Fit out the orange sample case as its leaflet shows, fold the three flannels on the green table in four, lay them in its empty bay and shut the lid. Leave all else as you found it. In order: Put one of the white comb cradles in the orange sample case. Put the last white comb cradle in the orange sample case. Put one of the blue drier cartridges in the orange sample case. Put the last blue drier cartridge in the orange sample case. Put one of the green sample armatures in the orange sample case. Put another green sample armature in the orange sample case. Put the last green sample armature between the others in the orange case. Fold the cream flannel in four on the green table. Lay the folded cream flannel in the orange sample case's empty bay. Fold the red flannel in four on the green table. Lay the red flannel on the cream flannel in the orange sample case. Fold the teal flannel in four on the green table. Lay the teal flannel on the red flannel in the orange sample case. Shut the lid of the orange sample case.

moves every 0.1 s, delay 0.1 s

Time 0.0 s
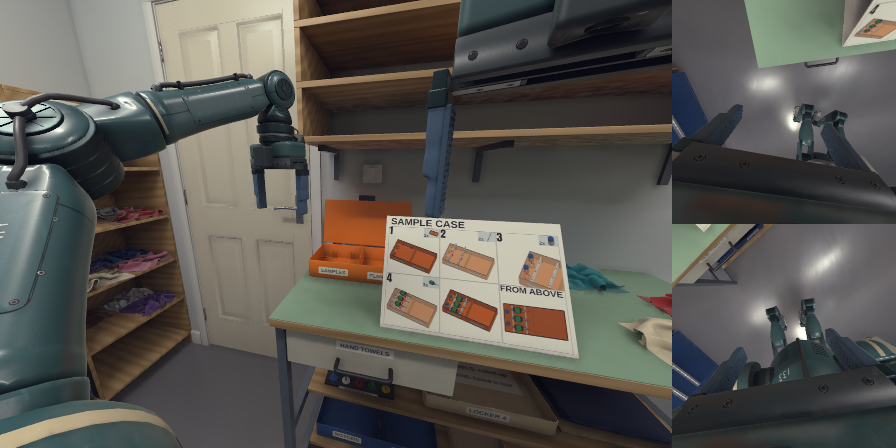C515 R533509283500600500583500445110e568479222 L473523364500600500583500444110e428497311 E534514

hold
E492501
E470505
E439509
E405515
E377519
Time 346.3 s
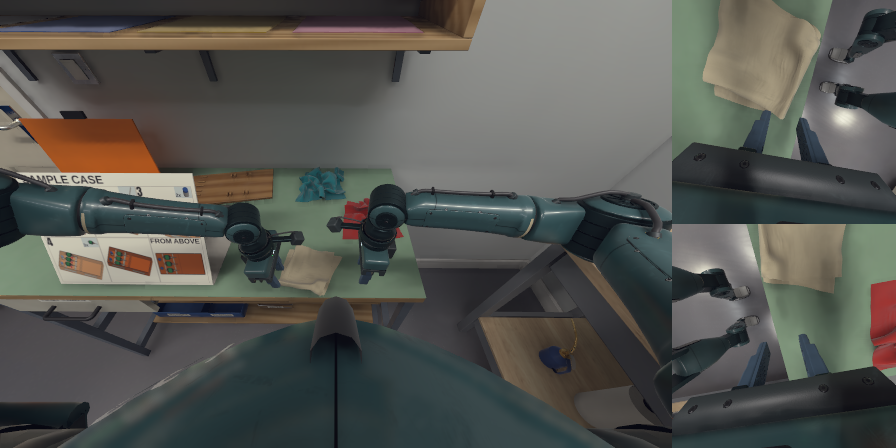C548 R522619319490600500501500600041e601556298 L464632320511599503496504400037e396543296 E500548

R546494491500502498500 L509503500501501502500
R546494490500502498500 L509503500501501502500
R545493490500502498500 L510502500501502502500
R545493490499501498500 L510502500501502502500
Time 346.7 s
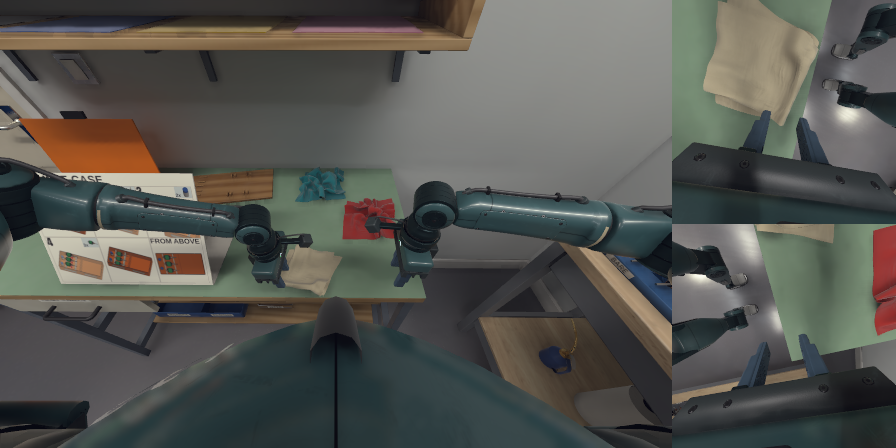C548 R541616315493600500503500600041e616553286 L468633321508600504493505400037e400544299 E500548

R546493491499501498500 L510502500501502502500
R546494491500502498500 L509503500501501502500
R546494490500502498500 L509503500501501502500
R546494490499502498500 L509502500501502502500
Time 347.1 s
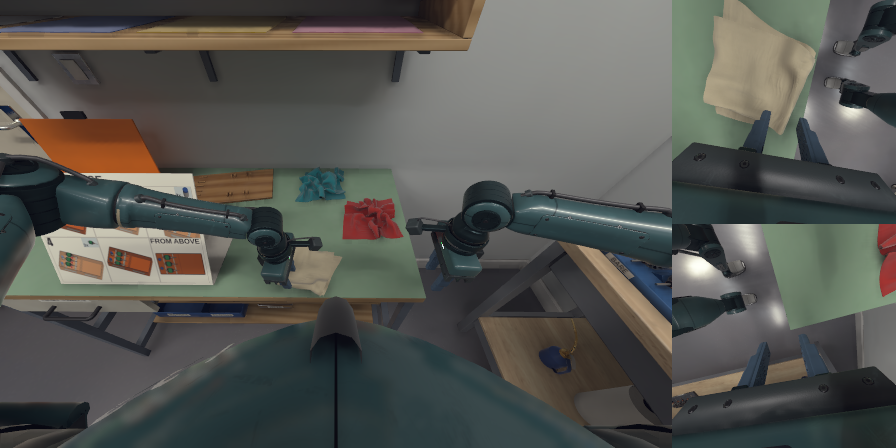C548 R558614311495600500505500600041e624549274 L471634320505600505491506401037e404545301 E500548

R545493490499502498500 L509502501501502502500
R546493491500502498500 L509503501501501502500
R546493491500501498500 L510503500501501502500
R543494491500501498500 L509502499501502502500
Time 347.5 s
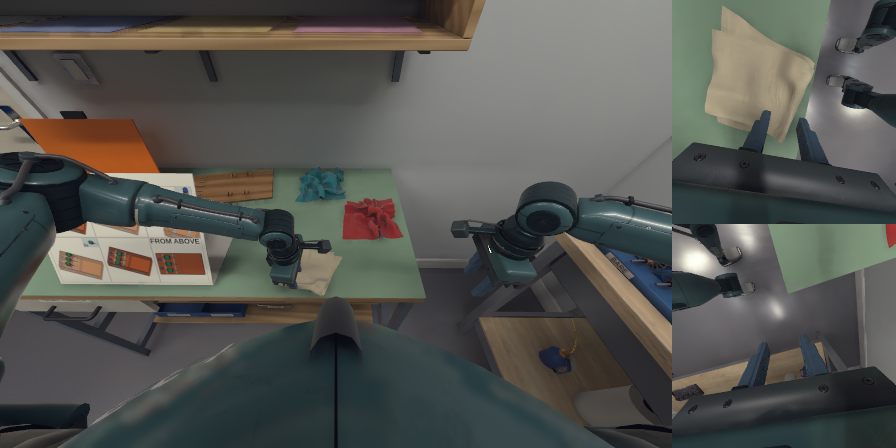C548 R577611307498600500508500600041e632544257 L475635321502600506489507401037e408546304 E500548

R527496494 L506501500
R510499498
hold
hold
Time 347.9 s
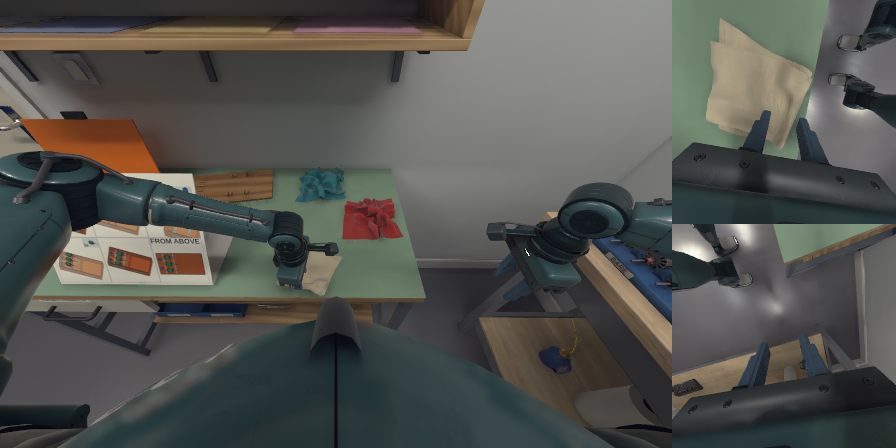C548 R589609305500600500509500600041e635541247 L477635321500600507487507401037e411547305 E500548

L500504498
L499508497
L499511497499500501500
L499511498
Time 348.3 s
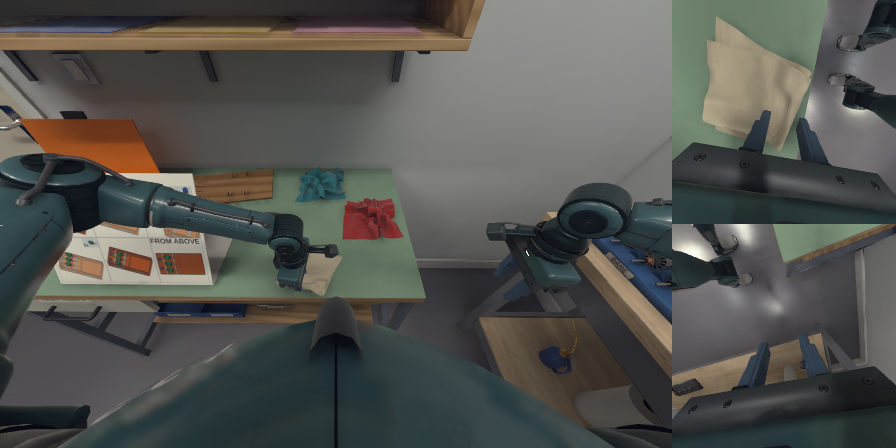C548 R589609305500600500509500600041e635541247 L477638320500600507487507401037e412548305 E500548

L500510498
L500508499
L500507500e503501501
L500506500
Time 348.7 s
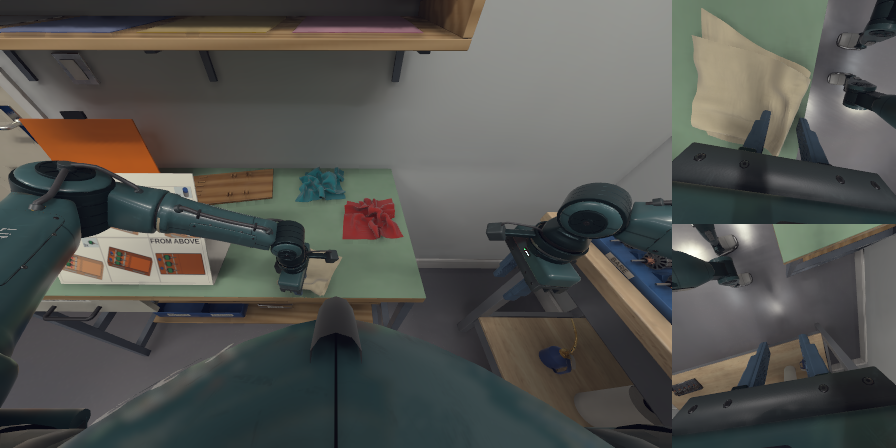C548 R589609305500600500509500600041e635541247 L477641319500600506487506401037e413550305 E500548

L500504500
hold
hold
hold
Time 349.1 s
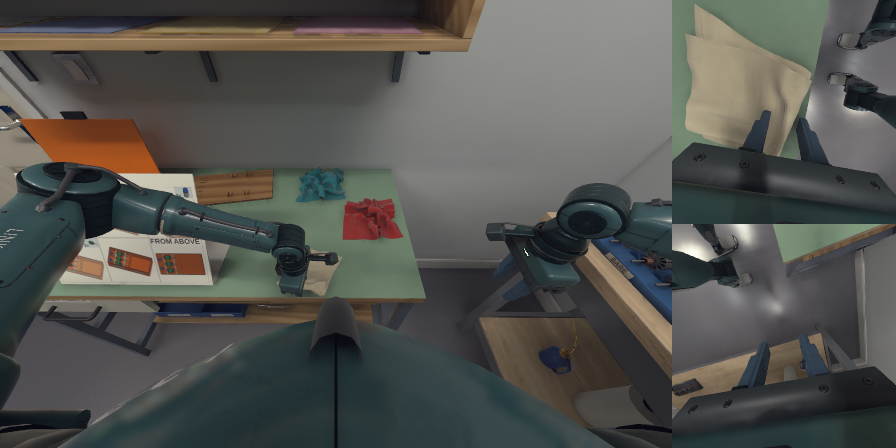C548 R589609305500600500509500600041e635541247 L477643319500600506487506401037e413551306 E500548

L500500501500499500496
L500500501500499500490
L500500501499500500500
L500500501499500500495
L500500501499500500500
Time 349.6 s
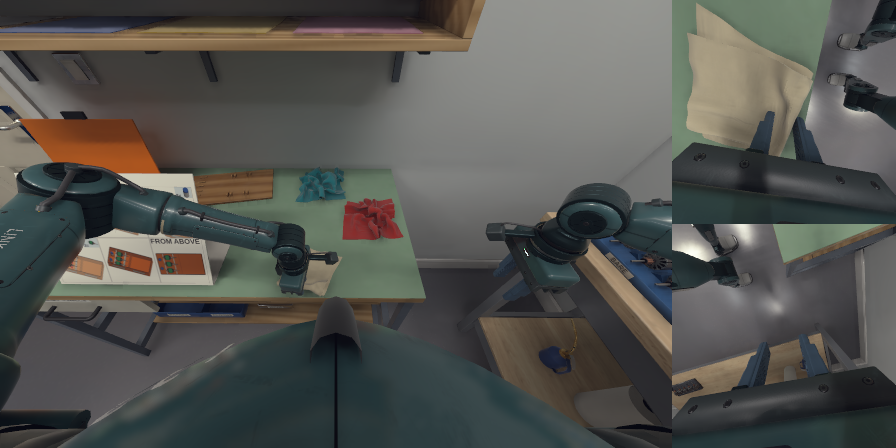C548 R589609305500600500509500600041e635541247 L477643320500600506487506401027e413551306 E500548

L500500500499500500493
hold
L500500500499500500494
L500500501
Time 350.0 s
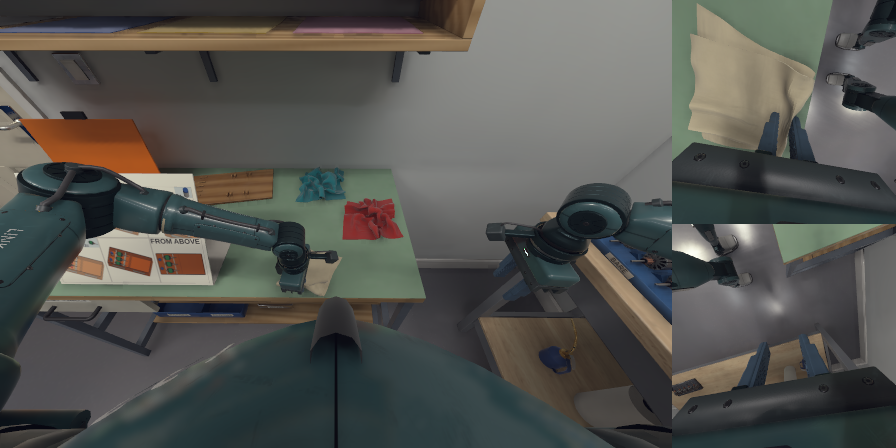C548 R589609305500600500509500600041e635541247 L477643320500600505487505401011e414551306 E500548

L500500500499500500495
hold
L500501500499500500500
hold
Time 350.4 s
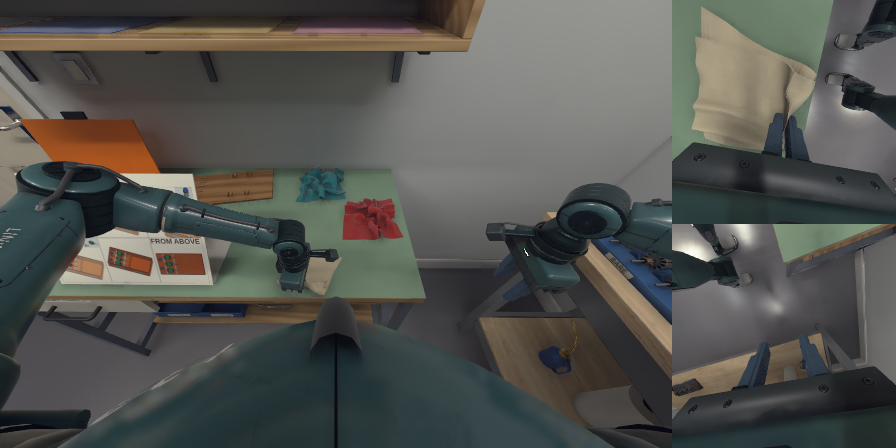C548 R589609305500600500509500600041e635541247 L477642320500600504487504401006e413550306 E500548

hold
hold
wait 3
L500497501
L500492503
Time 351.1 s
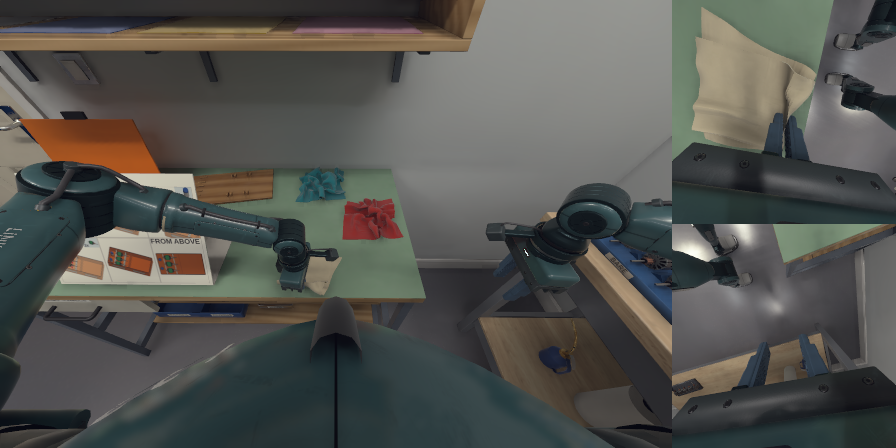C548 R589609305500600500509500600041e635541247 L477642320500600504487504401006e414550306 E500548

L500489503500499500500
L501487503501499500490
L501486504
L501485505
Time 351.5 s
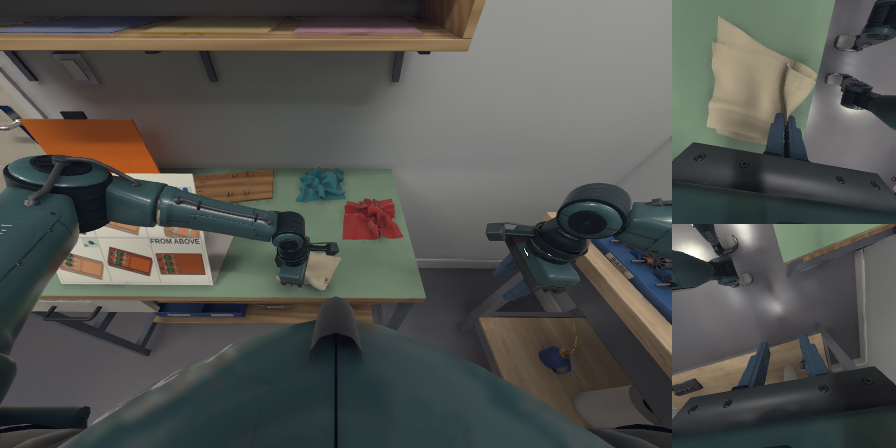C548 R589609305500600500509500600041e635541247 L478637322500600504488504401004e413548306 E500548

L501483508501499500500
L501482510502498500500
L501481512
L502480513502499500500
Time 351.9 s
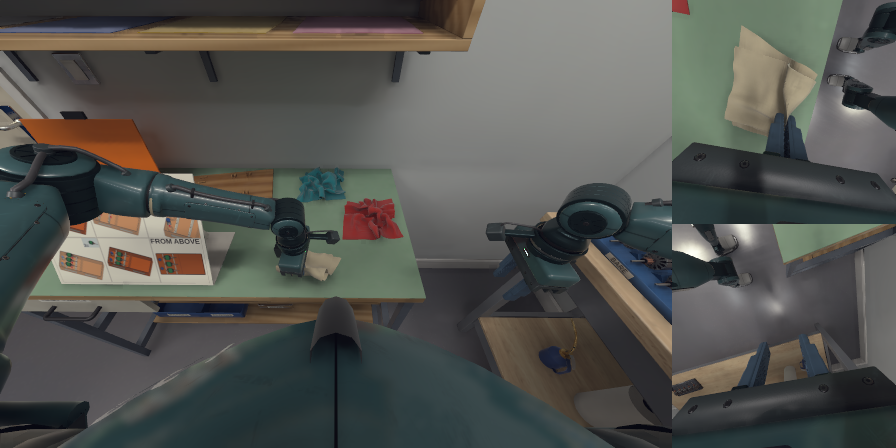C548 R589609305500600500509500600041e635541247 L478629326500600506490506401004e412543306 E500548

L502480513502498499500e501487501
L501480513
L501480514502498500500
L501480516503498500500
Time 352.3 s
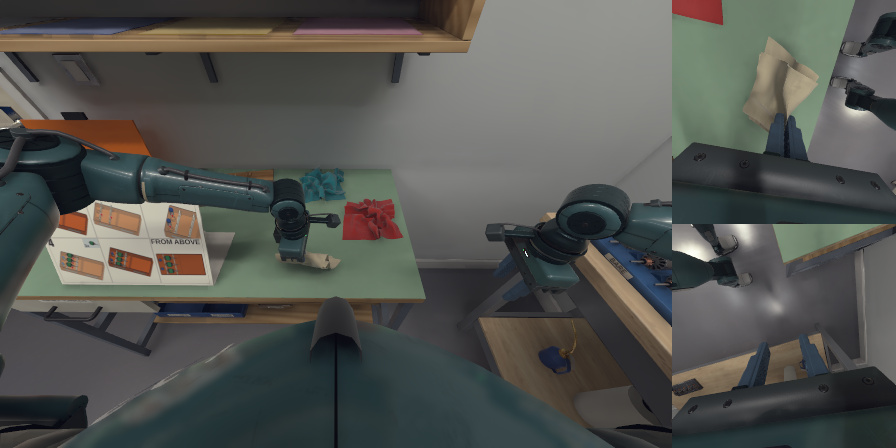C548 R589610305500600500509500600041e635541247 L478621332500600509492509401004e412539306 E500548

L501480516503497500500
L501480516503497500500
L501481516503497500500
L501481516503498499500
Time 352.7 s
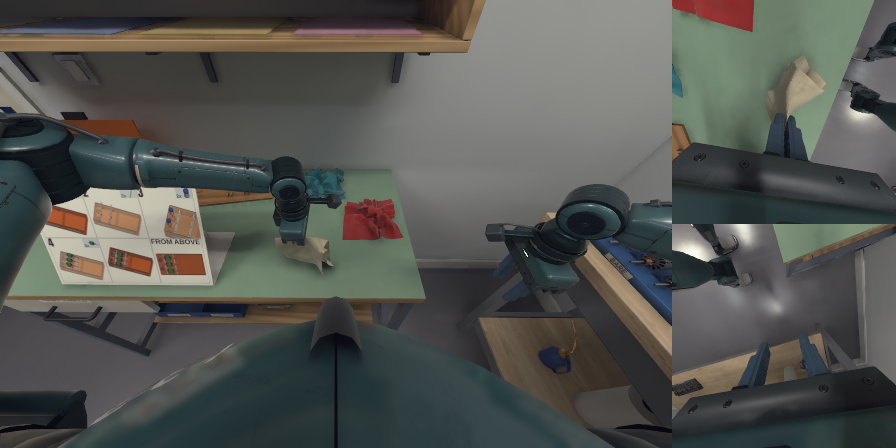C548 R589610305500600500509500600041e635541247 L479614337500599513496513401004e412536306 E500548

L501480517503498499500
L500481516503498500500
L500489509502498500500
L500496504
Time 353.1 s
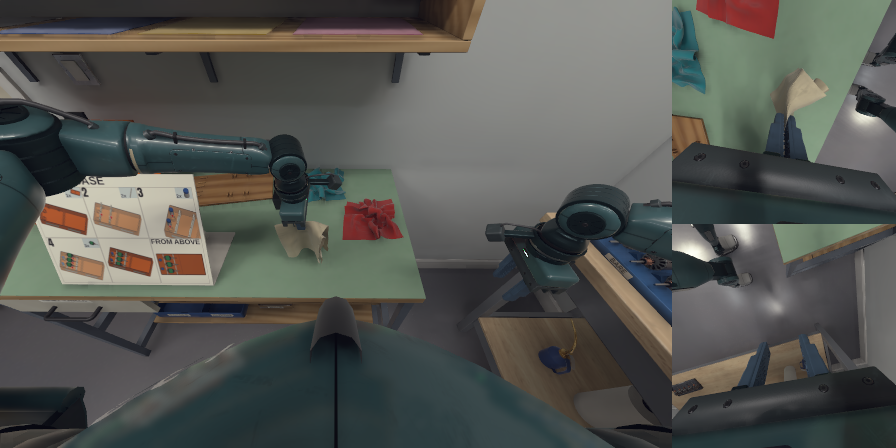C548 R589610305500600500509500600041e635541247 L479606344500599517499517401004e413532306 E500548

hold
L500500500
hold
hold
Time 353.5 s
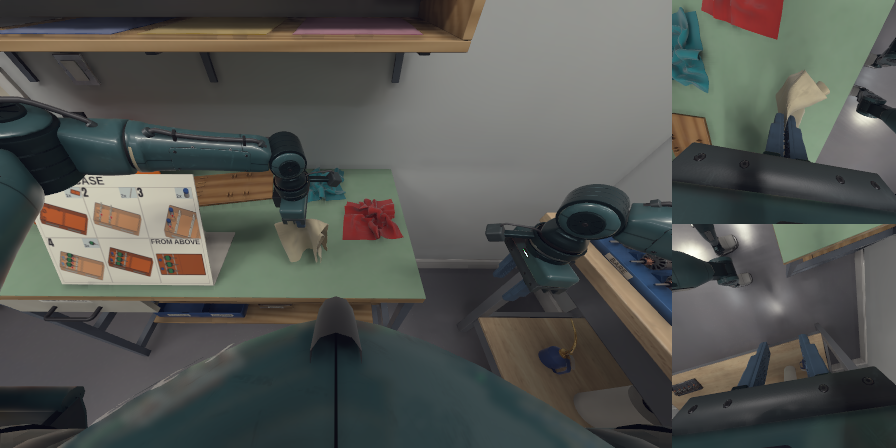C548 R589610305500600500509500600041e635541247 L479606344500599517499517401004e413532306 E500548

hold
hold
hold
hold
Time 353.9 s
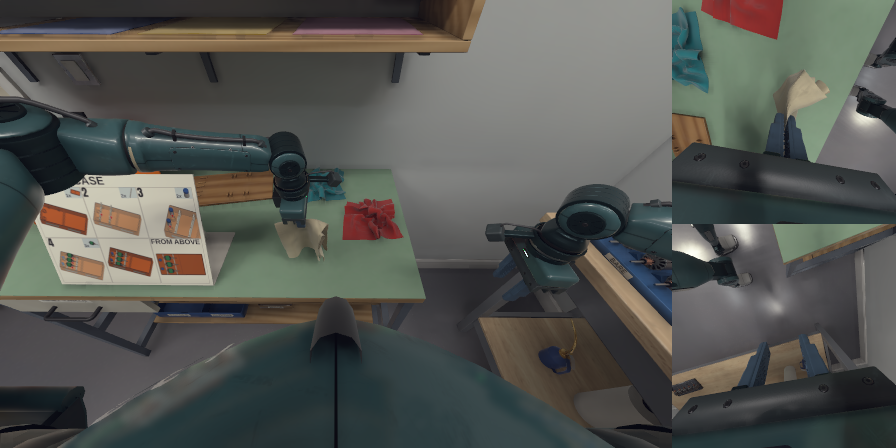C548 R589610305500600500509500600041e635541247 L479606344500599517499517401004e413532306 E500548

hold
hold
hold
hold
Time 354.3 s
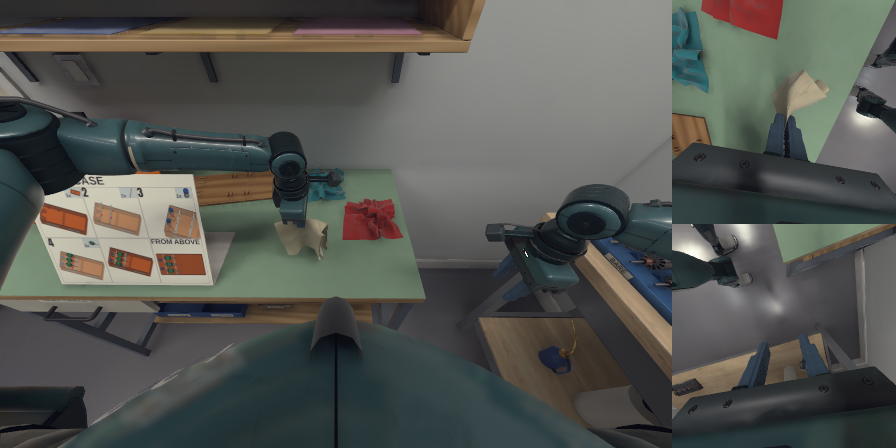C548 R589610305500600500509500600041e635541247 L479606344500599517499517401004e413532306 E500548

hold
hold
hold
hold
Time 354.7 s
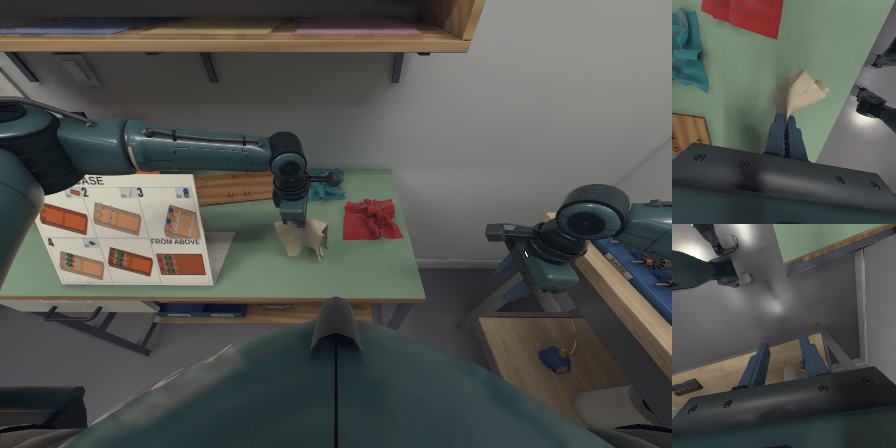C548 R589610305500600500509500600041e635541247 L479606344500599517499517401004e413532306 E500548

hold
hold
hold
hold
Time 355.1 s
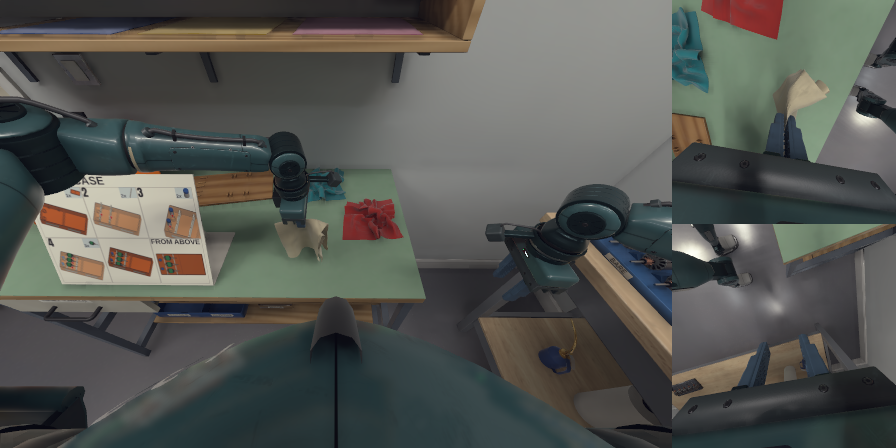C548 R589610305500600500509500600041e635541247 L479606344500599517499517401004e413532306 E500548

hold
hold
hold
hold
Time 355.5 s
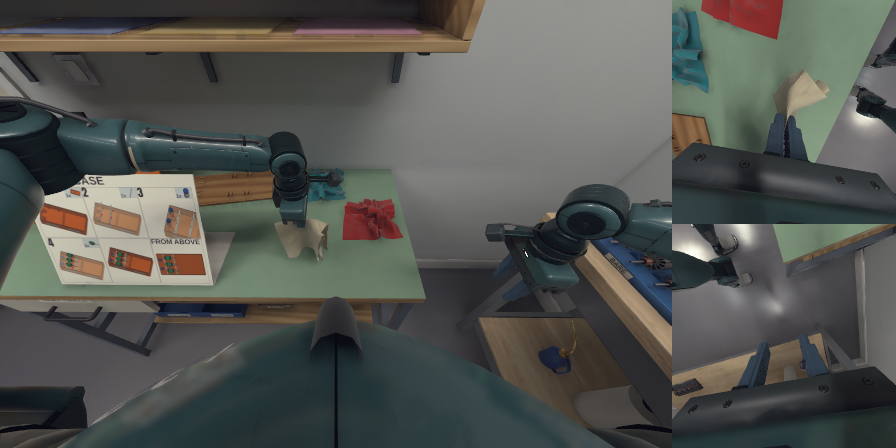C548 R589610305500600500509500600041e635541247 L479606344500599517499517401004e413532306 E500548

hold
hold
hold
hold
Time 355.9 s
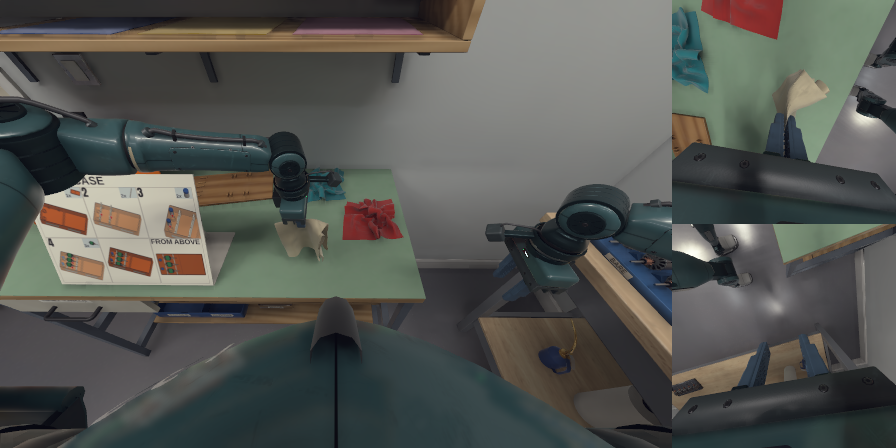C548 R589610305500600500509500600041e635541247 L479606344500599517499517401004e413532306 E500548

hold
L500499504500494498500e501497500
L500497508499488496500
L500496510498485494500
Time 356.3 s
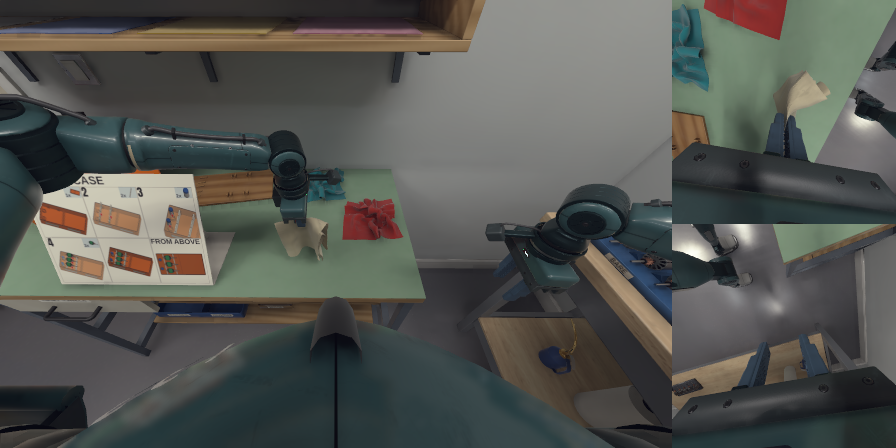C548 R589609305500600500509500600041e635541247 L479606345501599517505517402004e413531306 E500548

L500496510498485494500
L500497509498485494500
L500497509498484494500
L500497510499484494500
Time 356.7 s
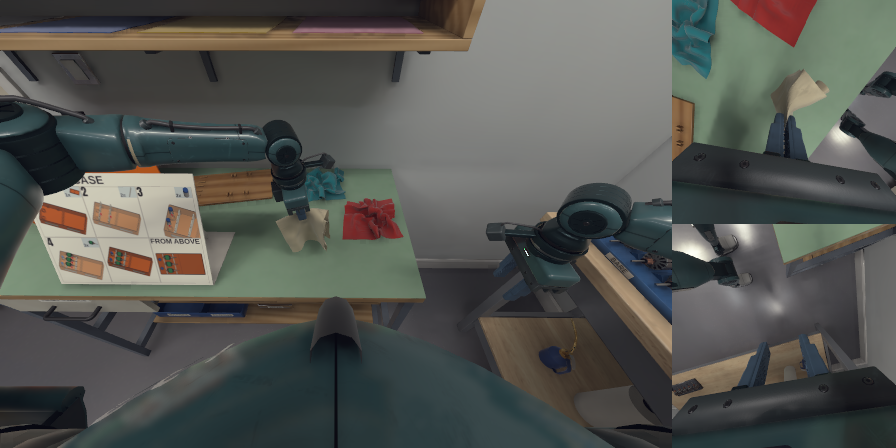C548 R589609305500600500509500600041e635541247 L479604350507599514531511405003e412533306 E500548

L500496510499485495500
L500496510498485495500
L500497509498485494500
L500497510498485494500e500499500
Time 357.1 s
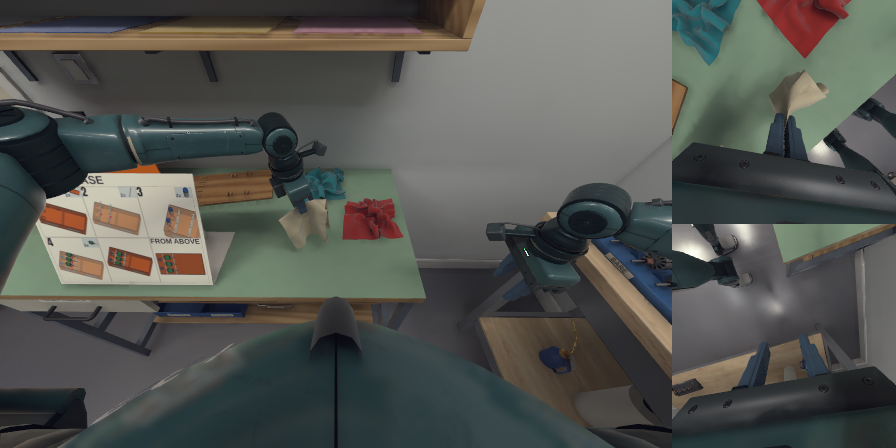C548 R589609305500600500509500600041e635541247 L479602354510599513549507413003e412534306 E500548

L500497510498485494500
L500497509497484495500
L499498507496484495500
L499498506496484494500
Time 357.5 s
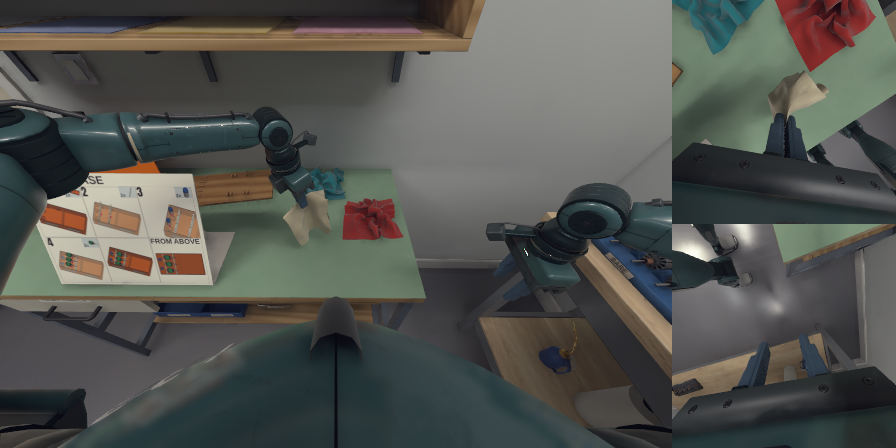C548 R589609305500600500509500600041e635541247 L479601358516598512569498428003e412534306 E500548

L499498506496484494500
L499498506495484494500
L499498506495484494500
L499499507495484494500
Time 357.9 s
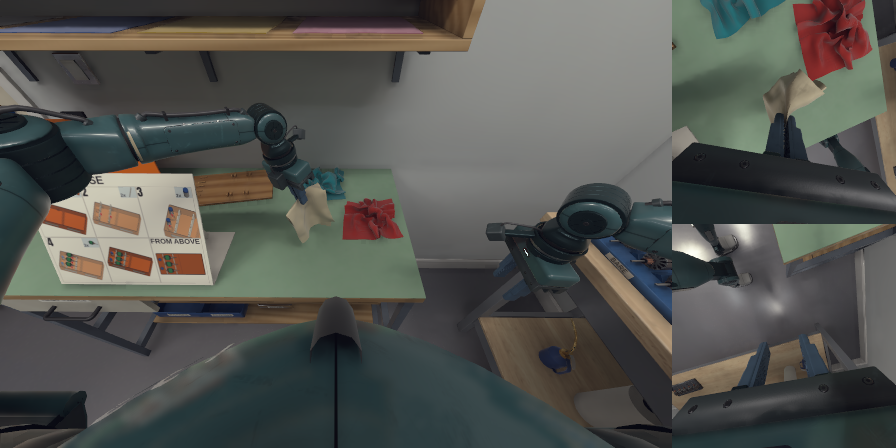C548 R589609305500600500509500600041e635541247 L479600360522597510583487446003e411536306 E500548

L499499507495484494500
L499498507495484494500
L499498507496483494500e498500499
L499498507496484494500e498499498
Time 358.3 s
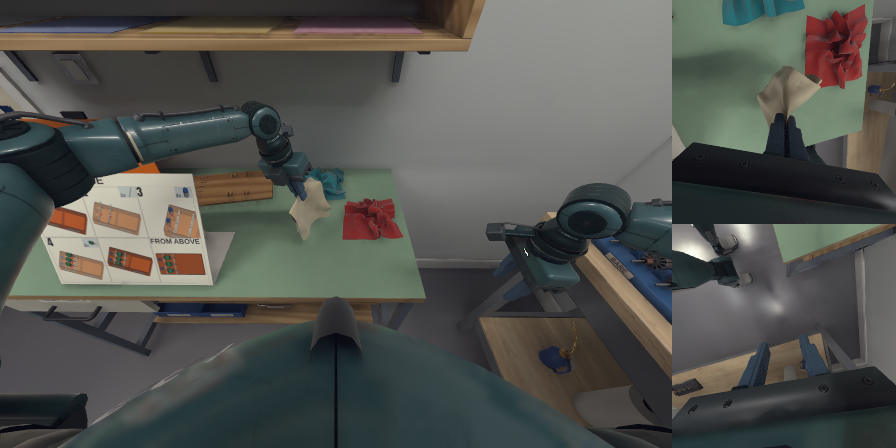C548 R589609305500600500509500600041e635541247 L479600363528596509592476469003e411537306 E500548

L499498507495484494500
L499498507495484494500
L500498506496485495500
L500499504497490497500
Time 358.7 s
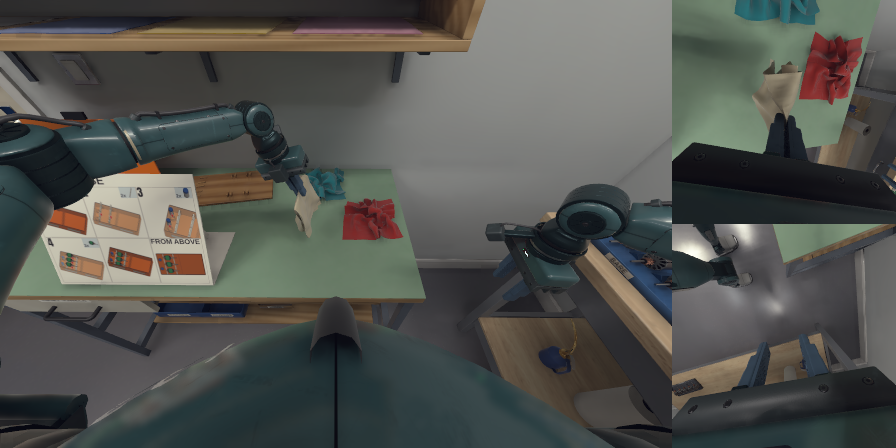C548 R589609305500600500509500600041e635541247 L478599366533594509594467491003e411538305 E500548

hold
hold
hold
hold
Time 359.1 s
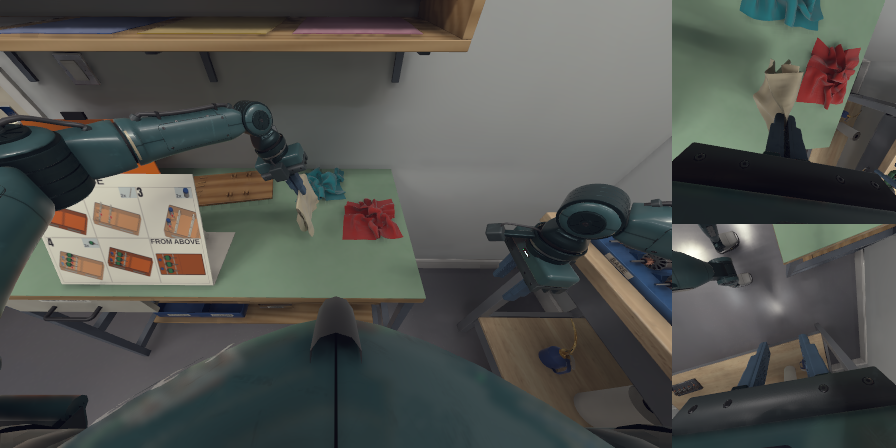C548 R589609305500600500509500600041e635541247 L478599367534594509594466495003e411538306 E500548

B502501500
B511504499
B525508499
B540513498
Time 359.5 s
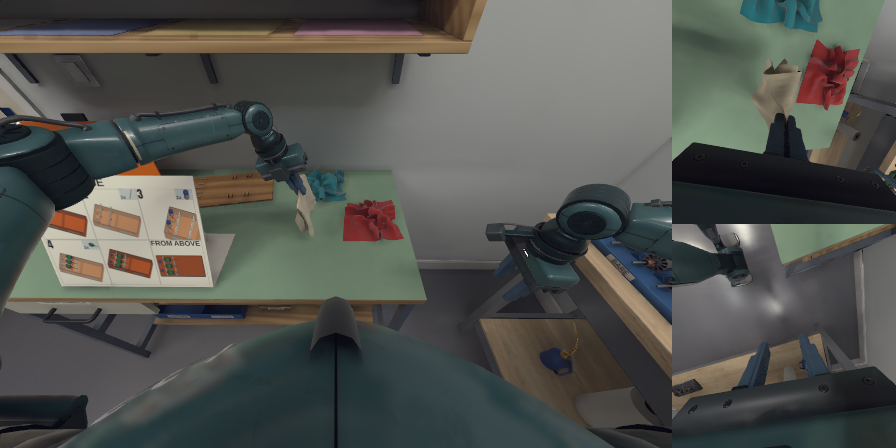C548 R589609305500600500509500600041e635541248 L478598367534594510594466495003e410538307 E500548

B550517498
B553518498
B550517498
B541514498
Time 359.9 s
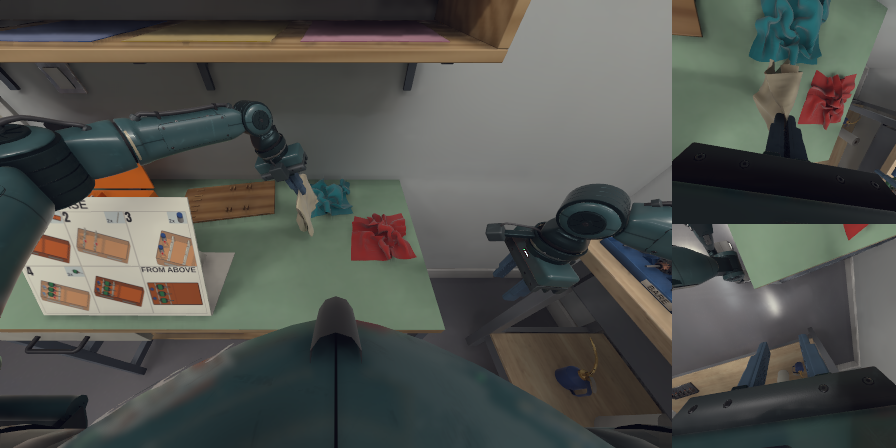C548 R589609305500600500509500600041e636541244 L478599367534594509594466495003e412538302 E500548

B527509499
hold
hold
hold
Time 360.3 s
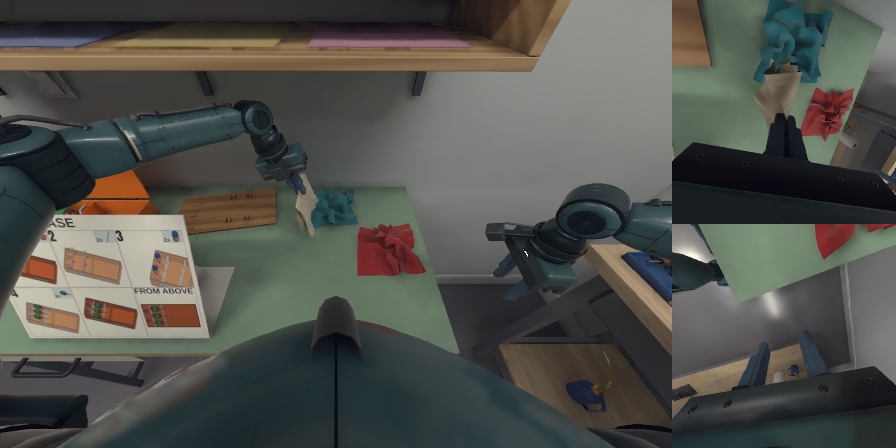C548 R589609305500600500509500600041e635541247 L478599367534594509594466495003e411538305 E500548

hold
hold
hold
hold
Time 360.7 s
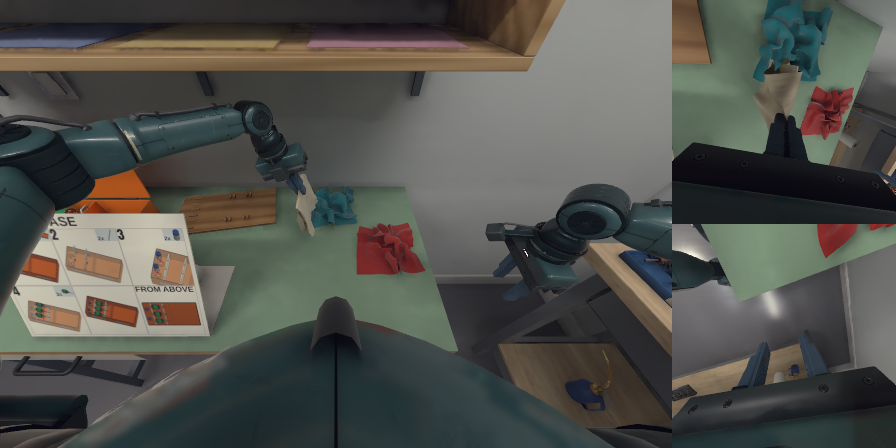C548 R589609305500600500509500600041e635541247 L478599367534594509594466495003e411538305 E500548

hold
hold
hold
hold
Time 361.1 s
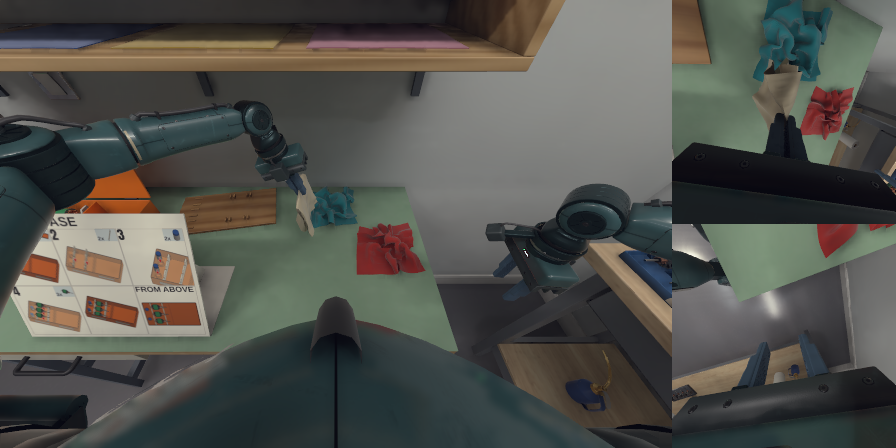C548 R589609305500600500509500600041e635541247 L478599367534594509594466495003e411538306 E500548

hold
hold
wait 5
B499501500
B500504500
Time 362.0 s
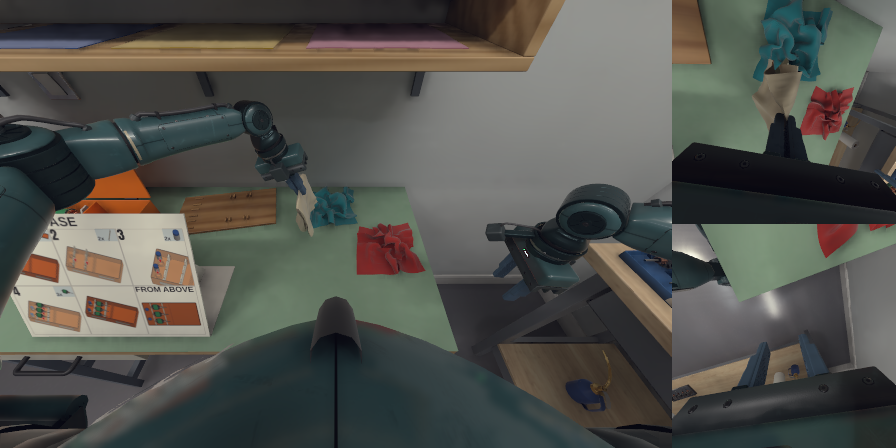C548 R589609305500600500509500600041e635541247 L478599367534594509594466495003e411538306 E500548

B500508500
B500511500
B500514500
B500516500
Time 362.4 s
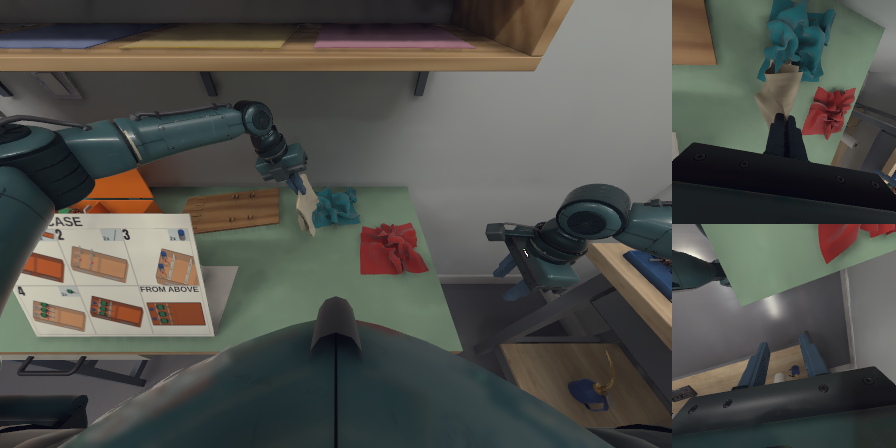C548 R589609305500600500509500600041e635541247 L478599367534594509594466495003e411538306 E500548

B500519500
B500522500
B501525500
B501527501
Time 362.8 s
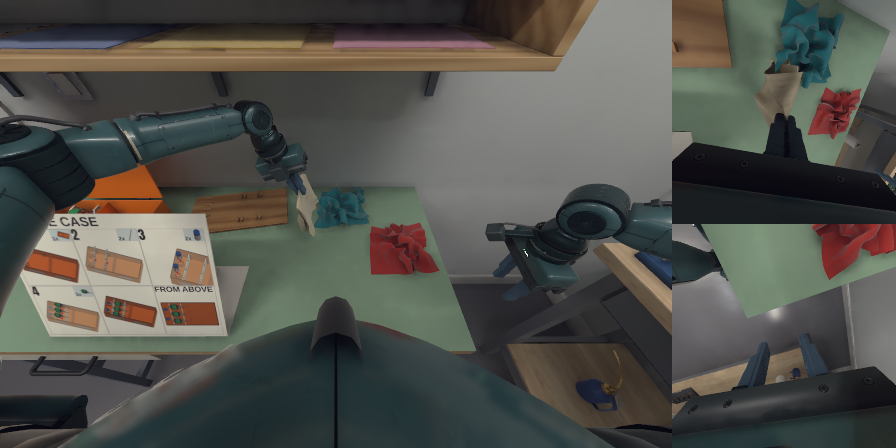C548 R589610305500600500509500600041e636541247 L478599367534594509594466495003e412538306 E500548

B500529501
B500531500
B500533500
B500535500
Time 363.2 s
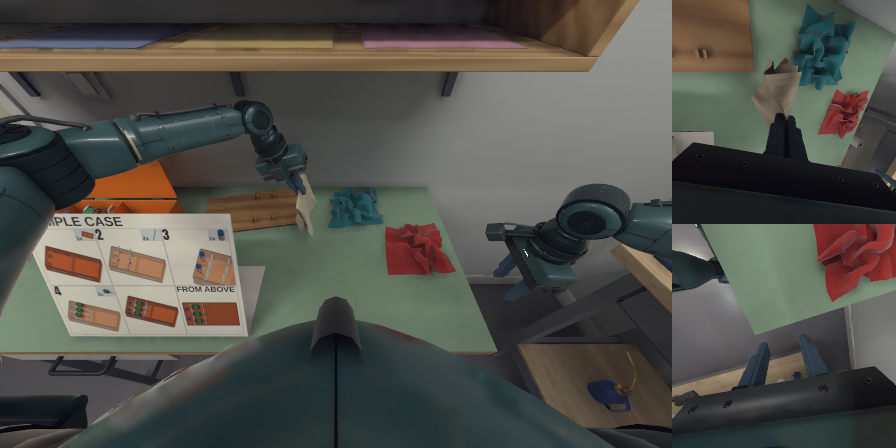C548 R589609305500600500509500600041e637541247 L478599367534594509594466495003e412538306 E500548

B500536500
B501537500
B501539500
B501540501
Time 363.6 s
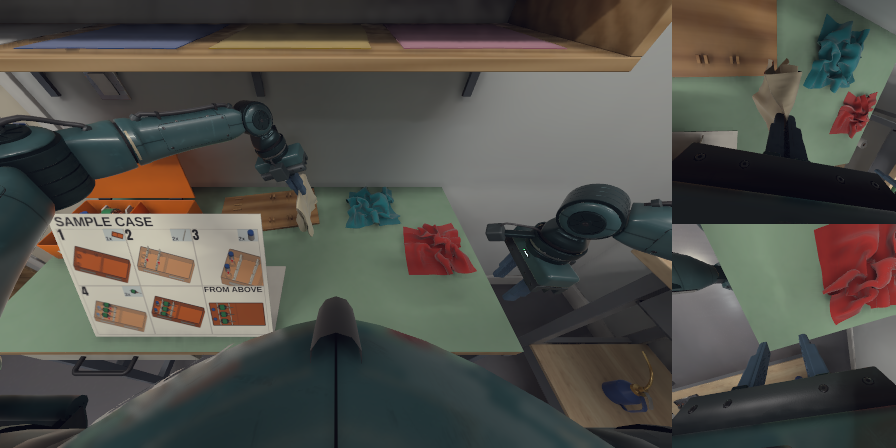C548 R589609305500600500509500600041e637541247 L478599367534594509594466495003e413538306 E500548

B500541501
B500542500
B500541500
B501541500
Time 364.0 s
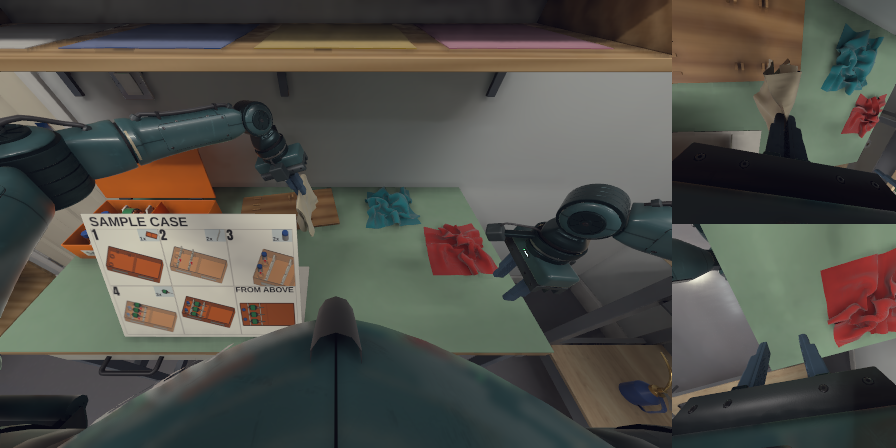C548 R589609305500600500509500600041e637541247 L478599367534594509594466495003e413538306 E500548

B501541500
B500542500
B500540501
B500539501
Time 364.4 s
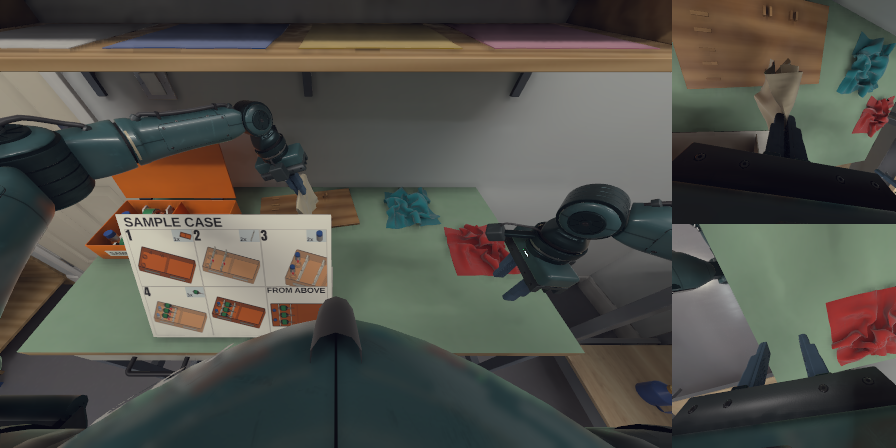C548 R589609305500600500509500600041e637541247 L478599367534594509594466495003e413538306 E500548

B501538500
B501537500
B500536500
B500534500
